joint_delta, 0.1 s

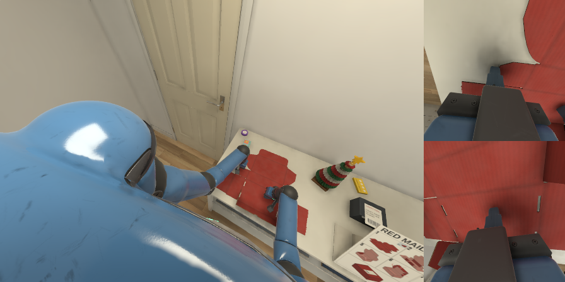R joints -13 7 76 12 -75 2, 484 -75 17, 11 22 -97, 16 -96 -21, 0. L joints -7 20 59 0 -79 15, 537 163 12, 0 1 -100, 14 -99 -1, 0. Torso joints 845. Base. Camera 84 46 912, 48 36 -80, 60 -80 0

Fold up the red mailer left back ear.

R501504475501520495500 L497497533503472503500 T499 B500500500
